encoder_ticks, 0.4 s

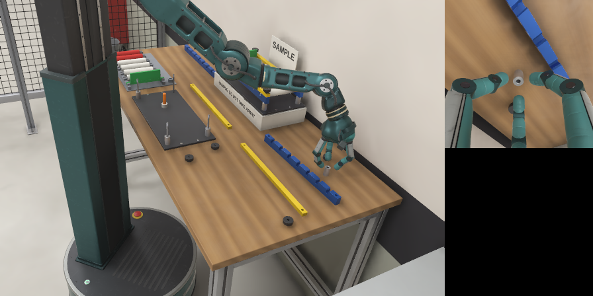R joints -12 45 44 -24 -55 -141, 660 90 48, 0 0 -100, -95 32 0, 36, tips 0 -26 153, 23 13 152, -23 13 152. Torso joints 710. Base. Camera 623 -951 756, -23 79 -57, 94 32 7
1906,2556,2543,1772,1423,446,36,0,-26,153,23,13,152,-23,13,152,710,0,0,2048

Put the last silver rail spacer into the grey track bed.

1905,2563,2505,1761,1451,465,27,0,-21,153,19,11,152,-20,11,152,710,0,0,2048
